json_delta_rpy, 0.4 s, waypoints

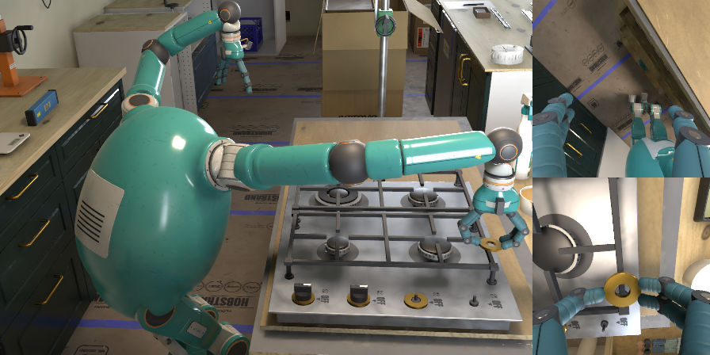R 328 -766 119, 0 0 -100, 65 -76 0, 39, tips 0 -28 129, 12 28 130, -12 28 130. L 446 241 231, 0 1 -100, 0 -100 -1, 126, tips 0 75 145, 12 -74 147, -12 -74 147. Base. Camera -734 -1301 868, 57 68 -45, 75 -66 -5

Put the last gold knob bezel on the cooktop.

{"right": {"position": {"x": 0.5, "y": 0.9, "z": 0.7}, "grip": 0.19, "thumb": {"thumb_x": 0.0, "thumb_y": 9.4, "thumb_z": -3.7}, "index": {"index_x": 0.0, "index_y": -7.8, "index_z": -2.5}, "middle": {"middle_x": 0.0, "middle_y": -8.0, "middle_z": -2.7}}, "left": {"position": {"x": 0.4, "y": 0.8, "z": -0.4}, "rotation": {"roll": 0.0, "pitch": -0.1, "yaw": 0.0}}, "base": {"forward": -35.8, "left": -23.6, "turn_left": -8.0}}
